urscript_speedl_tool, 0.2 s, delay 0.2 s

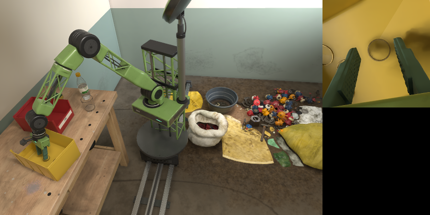R -749 1029 767, -18 95 -25, -81 0 59, 50. Base. Camera 1948, -5 68 73, 100 8 0

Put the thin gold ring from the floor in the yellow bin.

speedl(in_tool([0.080, -0.003, -0.230, 0.01, 0.00, -0.03]), a=5)
rq_move(132)
set_base([0.000, 0.000, 0.00])
